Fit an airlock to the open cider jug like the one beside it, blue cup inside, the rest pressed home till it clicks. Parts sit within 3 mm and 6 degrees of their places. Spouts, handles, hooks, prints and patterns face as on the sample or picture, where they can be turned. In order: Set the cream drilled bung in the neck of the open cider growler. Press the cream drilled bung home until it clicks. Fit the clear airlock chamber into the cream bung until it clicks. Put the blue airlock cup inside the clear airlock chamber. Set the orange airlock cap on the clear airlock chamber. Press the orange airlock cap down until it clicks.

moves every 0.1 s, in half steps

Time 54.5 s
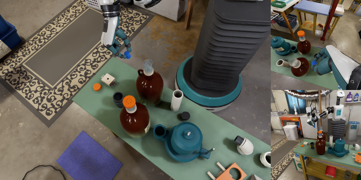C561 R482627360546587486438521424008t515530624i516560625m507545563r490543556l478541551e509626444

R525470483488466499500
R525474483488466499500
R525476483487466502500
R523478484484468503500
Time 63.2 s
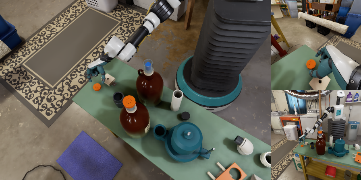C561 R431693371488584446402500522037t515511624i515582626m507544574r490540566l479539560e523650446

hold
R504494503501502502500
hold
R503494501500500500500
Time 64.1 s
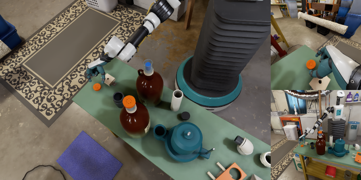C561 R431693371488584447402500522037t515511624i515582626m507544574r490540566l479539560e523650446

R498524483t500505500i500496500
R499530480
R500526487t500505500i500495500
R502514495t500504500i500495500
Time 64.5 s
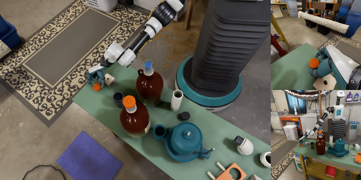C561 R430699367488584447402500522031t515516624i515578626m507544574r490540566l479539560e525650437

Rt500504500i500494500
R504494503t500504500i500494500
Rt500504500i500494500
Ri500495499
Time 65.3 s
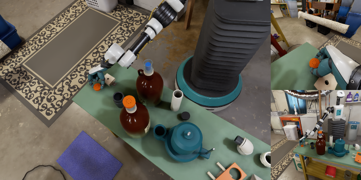C561 R430700367488584447402500522023t515519624i515571625m507544571r491540563l479539557e525650436

R504464500500496500500m500500497r500500497
R505442491500486500500m500500497l500500498
R507426483502476499500m500500497r499500497l500500498
R510418475503470501500
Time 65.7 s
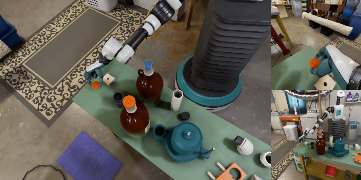C561 R431689365493584446401500513023t515520624i515571625m507544568r490540560l479540554e522648440

R515414466503466501500m500500497r500501497l500501498
R518414464503464501500
R523414464502464499500m500500497r500501498l500501498
R527414465502464499500
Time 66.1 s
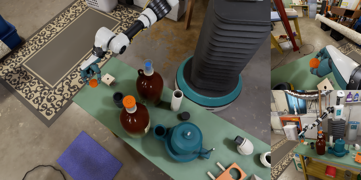C561 R435672357507585448401500487023t515520624i515571625m507544565r490541557l479541552e518641439

R531412467503464501500
R534408470503464501500m500501499r500501499
R540408472503464501500
R544406476500466500500
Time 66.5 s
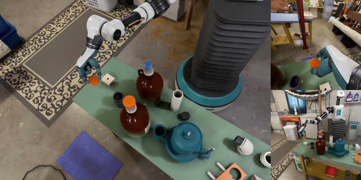C561 R442654350519586453408500462023t515520624i515571625m507545563r490542556l478541551e515633434

R549408483500468500500
R555408489500470500500
R560410495500472500500
R563414502499474498500
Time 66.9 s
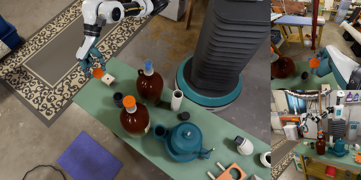C561 R453635347529586459419500442023t515520624i515571625m507545563r490542556l478541551e513627433

R569420509499474498500
R575426517499476498500
R580434523498478496500
R586446530496480495500
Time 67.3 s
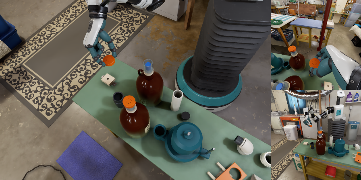C561 R469620350537586464430500429023t515520624i515571625m507545563r490542556l478541551e510624439

R589462532496480495500
R586490531498478496500
R580512523498478496500
R562524512498480496500
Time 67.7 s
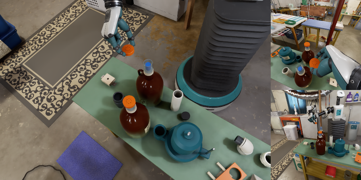C561 R486618357543584468442499419023t515520624i515571625m507545563r490542556l478541551e505618458

R539524503498484496500
R520516499
hold
hold
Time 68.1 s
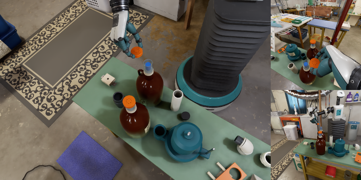C561 R492621357547584471448500415023t515520624i515571625m507545563r490542556l478541551e504614463

R503496501
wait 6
R503498501
hold
hold
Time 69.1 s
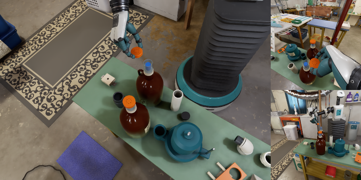C561 R492622357547584471448500415023t515520624i515571625m507545563r490542556l478541551e504614464

hold
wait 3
R516496492500498500500
R531496481501496502500
R541498474501494502500
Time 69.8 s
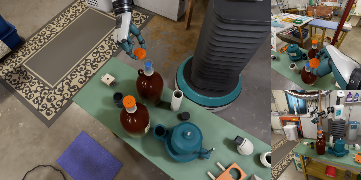C561 R495622354547584472449500414023t515520624i515571625m507545563r490542556l478541551e505619459

R539502474501494502500
R533508482500494500500
R525512488500496500500
R513514496
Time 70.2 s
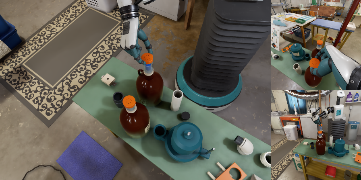C561 R501624350548584474452500412023t515520624i515571625m507545563r490542556l478541551e508627451

R506516499
R503514501
R503514501
R503514501
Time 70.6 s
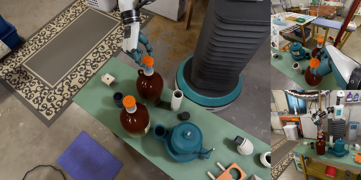C561 R502628350548584474452500412023t515520624i515571625m507545563r490542556l478541551e508628453

R503514501
hold
R503500501
hold
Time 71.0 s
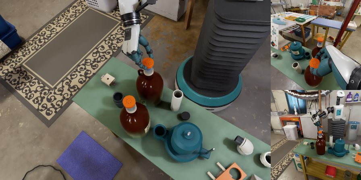C561 R501630350548584474452500412023t515520624i515571625m507545563r490542556l478541551e508629454

hold
Rt500521495r499501499
hold
Rt500516497i502484497r500501500
Rt501505499i501495499r501500500
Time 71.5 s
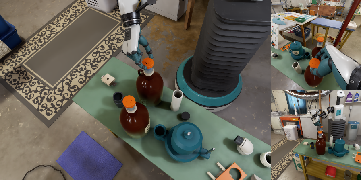C561 R501630350548584474452500412023t514520624i514572625m507545563r490543556l478541551e508629454

Rt501499500i500501500
Rt501497500i500503500r500499500
Rt501495500i500505500
Rt500493500i500508500m500499505r500498504l500500503
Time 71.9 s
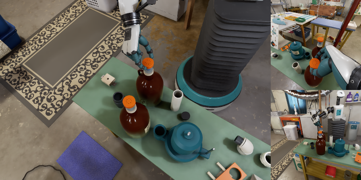C561 R501630350548584474452500412028t515517624i514575626m507545563r490542556l478541551e508629454

Rt500496500i500506500m500499506r500499504l500499503
Rm500500506r500499507l501498506
Rm500500506
R504496503t500501500m500499505r500500504l500500503
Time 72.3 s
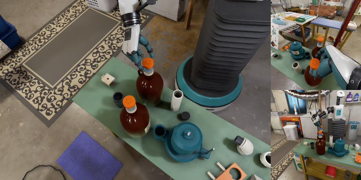C561 R501630350548584474452500412035t515513624i514581626m507544570r491540563l479539557e508629454

R504492505i501500500m500499504l500500502
R504478505501500502500r499500502l500500502
R505466506502500504500
R511468513504500509500r500500501
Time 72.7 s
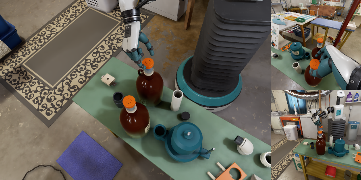C561 R502627351547585475452500412034t515513624i515581626m507543574r490540565l479539559e508627453

R516478519508498516500
R518486523510498520500
R519494524511500519500
R517506521510500515500
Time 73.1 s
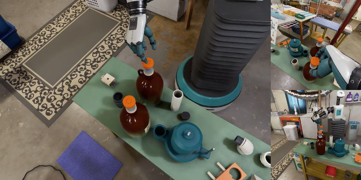C561 R504625356535592481453500412034t515513624i515581626m507543574r490540566l479539559e508627453

R514514515508500512500
R509520509505500506500
R504524505504500503500
R502526504505500502500
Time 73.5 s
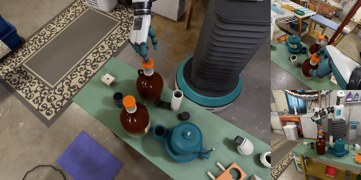C561 R506628358530594483453499412034t515513624i516581625m507543574r490540566l479539559e508627456

R501536502508500498500i499499500
R502536499i498498500
hold
R501522497509500496500i497497501
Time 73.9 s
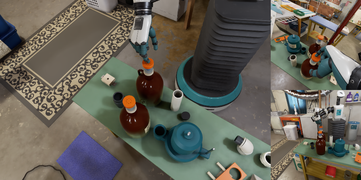C561 R506629358528594482453498412034t515513624i517581625m507543574r490540566l479539559e508627457

R502510499506500495500
R502500499
R503490501505500496500i497499500
R503484501
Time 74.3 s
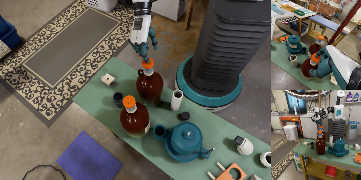C561 R505628358530594483453499412033t515513624i514579626m507543574r490540566l479539559e508627456

R504478503i499500500
R505482502i501501500
Ri502501500
hold
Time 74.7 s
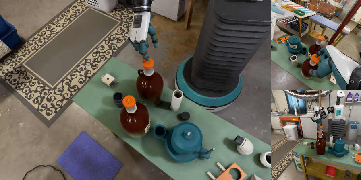C561 R506625358530594484453500412033t515513624i514580625m507543574r490540566l479539559e508627453

hold
R499476503
R495452504
R480434510
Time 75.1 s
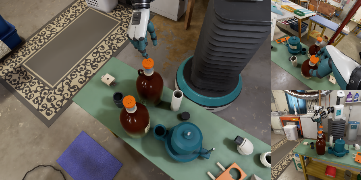C561 R505621358530594484453500412033t515513624i515580625m507543574r490540566l479539559e508626451

R466426517
R454428525
R449436527
R458452523
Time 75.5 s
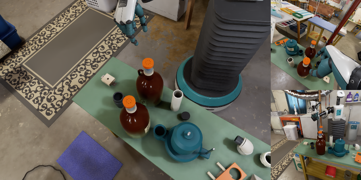C561 R495607362530594484453501412033t515513624i515580625m507543574r490540566l479539559e507620446

R472468516
R488482508
hold
R503496501
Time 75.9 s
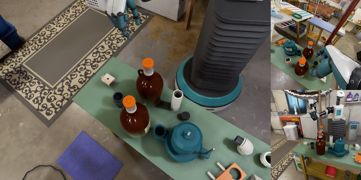C561 R491603364530594484453500412033t515513624i515580625m507543574r490540566l479539559e507618444

hold
hold
hold
hold
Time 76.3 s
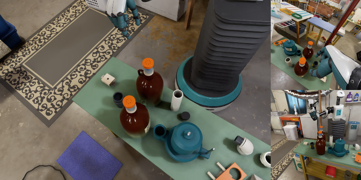C561 R491603364530594484453500412033t515513624i515580625m507543574r490540566l479539559e507618444

hold
hold
hold
hold
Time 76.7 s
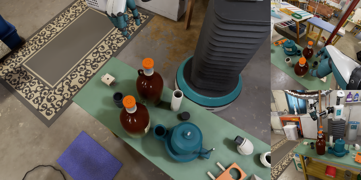C561 R491603364530594484453500412033t515513624i515580625m507543574r490540566l479539559e507618444

done
